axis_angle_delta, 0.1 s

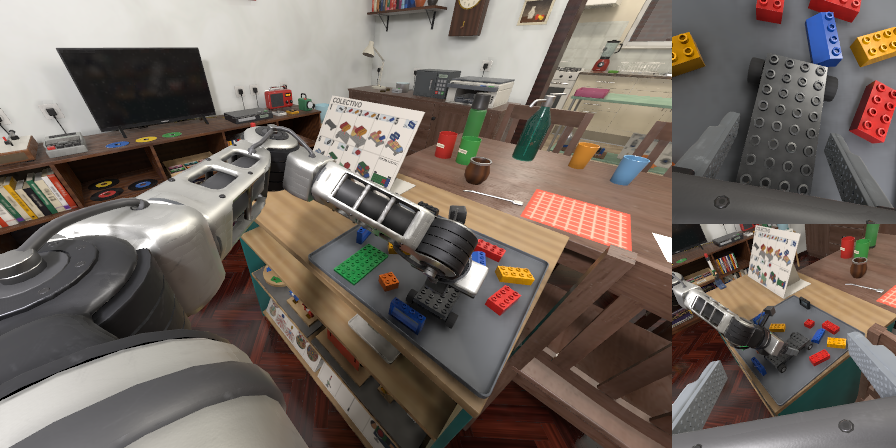R 340 -135 380, 51 77 -38, 85 -53 4, 110. L 493 147 49, 60 5 -80, 8 -100 0, 78. Base. Head 46 36. Camera 101 63 427, 56 58 -59, 72 -70 0

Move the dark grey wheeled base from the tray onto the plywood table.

left position: 0.3 0.0 -1.3; rotation: -0.38 -0.71 -0.59 0.2
